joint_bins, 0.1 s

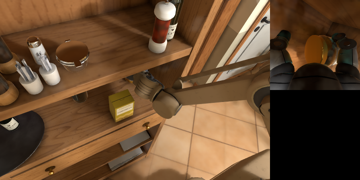R joints -22 48 145 -53 43 -119, 744 159 91, 88 -23 -41, -40 11 -91, 104, tips 0 -74 120, 50 29 122, -49 28 123. Torso joints 223. Camera 242 461 714, 48 -31 -82, -46 -89 7

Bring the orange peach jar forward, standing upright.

128 124 126 128 128 128 171 128 128 128 128 128 128 128 128 128 128
